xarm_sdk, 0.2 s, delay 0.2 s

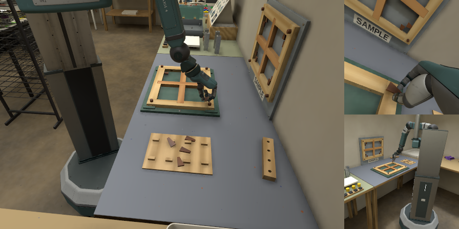R 403 486 866, -8 9 -99, 72 69 0, 2, tips 15 35 124, 16 60 125, 6 44 73. Base. Camera 1019 25 1366, -71 34 -62, 43 90 1
arm.set_servo_cartesian([402.7, 486.0, 866.4, 179.9, -6.9, 133.7])
arm.set_gripper_position(19)
arm.move_thumb(14.9, 34.6, 124.4)
arm.move_index(15.6, 59.6, 125.4)
arm.move_middle(6.5, 43.9, 73.4)
base.move(0.0, 0.0, 0.0)

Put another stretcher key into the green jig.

arm.set_servo_cartesian([330.3, 406.4, 855.3, 179.7, -1.7, 142.5])
arm.set_gripper_position(1)
arm.move_thumb(15.1, 36.4, 123.9)
arm.move_index(15.5, 58.0, 124.9)
arm.move_middle(6.4, 43.7, 73.4)
base.move(-0.2, 0.0, 0.0)
